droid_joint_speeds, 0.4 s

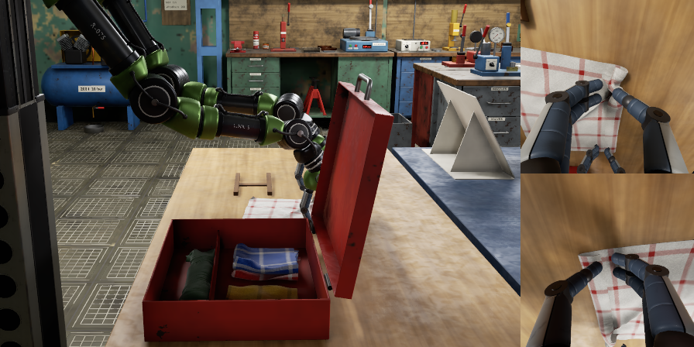R joints -15 28 52 -14 -41 -158, 673 -84 19, 0 0 -100, -100 0 0, 13, tips 0 -16 145, 12 15 147, -12 15 147. L joints -11 24 63 -9 -47 -165, 671 119 47, 0 0 -100, 100 -1 0, 14, tips 0 16 145, 12 -15 147, -12 -15 146. Torso joints 766. Base. Camera 527 -1522 545, 0 96 -27, 100 0 0

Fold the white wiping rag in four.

[0.00, 0.02, -0.06, -0.01, 0.04, 0.01, 0.88, 0.000, -0.002, 0.001, 0.000, 0.000, 0.000, 0.000, 0.000, 0.000, 0.00, 0.01, -0.01, 0.00, 0.00, 0.00, 0.89, 0.000, 0.000, 0.000, 0.000, 0.000, 0.000, 0.000, 0.000, 0.000, 0.000, 0.000, 0.000, 0.000]
